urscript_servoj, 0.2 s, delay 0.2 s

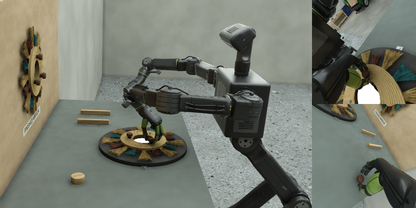R joints 89 75 -98 48 132 -74 -80, 458 -587 883, 0 0 -100, 70 71 0, 34, tips 14 22 124, 24 71 125, 7 71 125, -10 41 66, -21 39 59. L joints 95 10 -101 77 122 -109 -137, 403 51 903, -1 0 -100, 90 -43 0, 23, tips 15 -28 125, 24 -66 126, 6 -66 126, -10 -43 56, -22 -42 51. Torso joints 359. Base. Camera 508 1628 1580, -7 -95 -31, -100 6 6
servoj([1.5533, 1.3039, -1.7040, 0.8416, 2.3036, -1.2903, -1.3891]) # right
rq_move(165) # right
set_thumb([0.014, 0.022, 0.124]) # right
set_index([0.024, 0.071, 0.125]) # right
set_middle([0.007, 0.071, 0.125]) # right
set_ring([-0.010, 0.041, 0.066]) # right
set_little([-0.021, 0.039, 0.059]) # right
servoj([1.6629, 0.1693, -1.7669, 1.3465, 2.1359, -1.9000, -2.3924]) # left
rq_move(195) # left
set_thumb([0.015, -0.028, 0.125]) # left
set_index([0.024, -0.066, 0.126]) # left
set_middle([0.006, -0.066, 0.126]) # left
set_ring([-0.010, -0.043, 0.056]) # left
set_little([-0.022, -0.042, 0.051]) # left
set_torso([0.359])
set_base([0.000, 0.000, 0.0000])

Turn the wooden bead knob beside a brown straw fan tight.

servoj([1.5527, 1.3042, -1.7044, 0.8437, 2.3033, -1.2882, -1.3881]) # right
rq_move(166) # right
set_little([-0.022, 0.039, 0.059]) # right
servoj([1.6485, 0.3684, -1.7494, 1.4313, 2.2948, -1.5790, -1.8137]) # left
rq_move(160) # left
set_thumb([0.015, -0.022, 0.124]) # left
set_index([0.024, -0.073, 0.125]) # left
set_middle([0.006, -0.073, 0.125]) # left
set_ring([-0.010, -0.041, 0.061]) # left
set_little([-0.022, -0.040, 0.056]) # left
set_base([0.000, 0.000, 0.0002])
